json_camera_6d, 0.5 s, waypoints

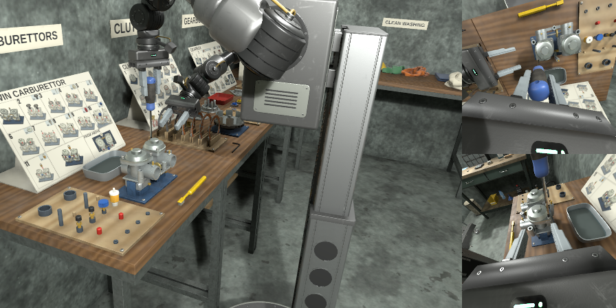R -199 -98 1250, -36 70 -61, -93 -20 32, 48. L -240 -190 1143, -3 93 37, -72 24 -65, 33. Base. Camera 1428, 6 -92 -40
{"right": {"position": [-0.199, -0.098, 1.250], "rotation": [-0.101, -0.682, -0.725, -0.928, -0.198, 0.316], "gripper": 0.048}, "left": {"position": [-0.240, -0.190, 1.143], "rotation": [0.695, 0.285, -0.661, -0.719, 0.239, -0.653], "gripper": 0.033}, "base": [0.000, 0.000, 0.000]}

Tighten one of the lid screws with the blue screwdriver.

{"right": {"position": [-0.200, -0.098, 1.251], "rotation": [-0.102, -0.682, -0.725, -0.928, -0.197, 0.316], "gripper": 0.048}, "left": {"position": [-0.245, -0.184, 1.145], "rotation": [-0.390, 0.302, -0.870, -0.917, -0.210, 0.339], "gripper": 0.000}, "base": [0.000, 0.000, 0.000]}
